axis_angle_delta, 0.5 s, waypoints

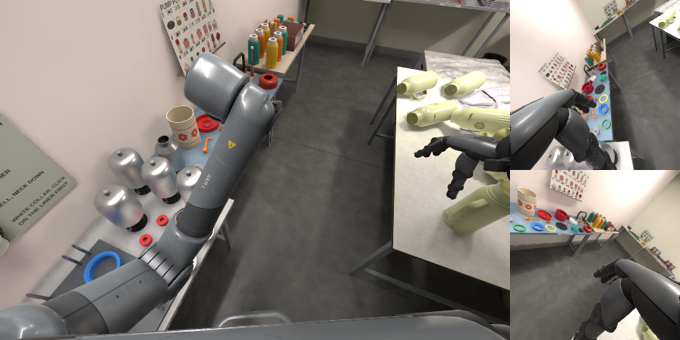R 412 -446 462, 0 0 -100, 100 0 0, 96, tips 17 -13 122, 29 106 123, 6 107 125, -18 107 121. L 514 20 503, 0 0 -100, -100 0 0, 96, tips 17 13 122, 29 -106 123, 6 -107 125, -18 -107 121. Base. Camera 128 -4 869, 61 -3 -79, -5 -100 0

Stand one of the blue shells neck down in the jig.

right position: -0.2 0.0 0.1; rotation: 0.01 -1.00 -0.01 0.1
left position: -0.2 0.0 0.1; rotation: -0.04 -1.00 -0.08 0.1
base: 5.9 0.0 0.0
